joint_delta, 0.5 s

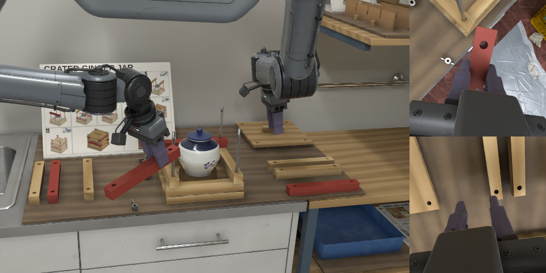R joints 20 4 -11 66 26 -84 58, 545 -284 135, 4 -17 -99, -97 -26 0, 36. L joints -7 36 -74 125 29 -68 8, 187 39 178, 28 -24 -93, -65 -76 0, 25. Torso joints 771. Base. Camera -885 -87 680, 92 1 -38, 3 -100 4

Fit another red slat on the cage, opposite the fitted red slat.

R515533661399411600429500 L530222608397270265338475 B500500500
